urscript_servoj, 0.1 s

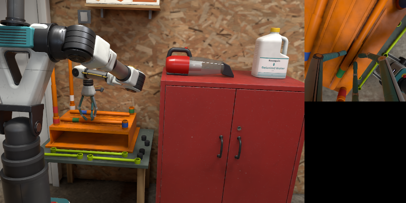R joints 69 28 -76 100 62 -93 -112, 605 -64 617, -1 0 -100, -100 0 1, 38, tips 0 -40 200, 15 9 199, -16 9 199. Torso joints 204. Base. Camera -821 -520 1154, 96 6 -28, 7 -100 3
servoj([1.1986, 0.4869, -1.3188, 1.7496, 1.0770, -1.6307, -1.9524])
rq_move(200)
set_thumb([0.000, -0.040, 0.200])
set_index([0.015, 0.009, 0.199])
set_middle([-0.016, 0.009, 0.199])
set_torso([0.204])
set_base([0.000, 0.000, 0.0000])

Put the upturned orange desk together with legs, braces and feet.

servoj([1.1804, 0.4830, -1.3314, 1.7292, 1.0542, -1.6034, -1.9615])
set_thumb([0.000, -0.040, 0.199])
